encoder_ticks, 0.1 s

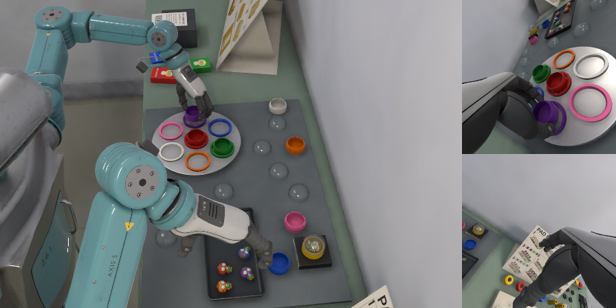R joints 127 27 -56 83 73 -115 48, 541 -171 1231, 0 0 -100, 100 0 0, 96, tips 15 -12 123, 21 106 124, 4 106 125. L joints 95 105 -82 112 111 -57 -34, 408 460 907, 0 0 -100, -82 58 0, 44, tips 15 -17 125, 21 -76 125, 4 -76 125. Torso joints 198. Base. Camera 581 -563 1896, -5 66 -75, 100 7 0
3493,2361,1408,2990,2884,740,2597,96,15,-12,123,21,106,124,4,106,125,3127,3246,1115,3327,3315,1401,1662,44,15,-17,125,21,-76,125,4,-76,125,198,0,0,2048

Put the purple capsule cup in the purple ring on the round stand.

3494,2360,1408,2989,2884,740,2597,96,15,-12,123,21,106,124,4,106,125,3123,3245,1107,3324,3317,1410,1655,29,16,-25,124,21,-70,125,4,-74,125,198,0,0,2048
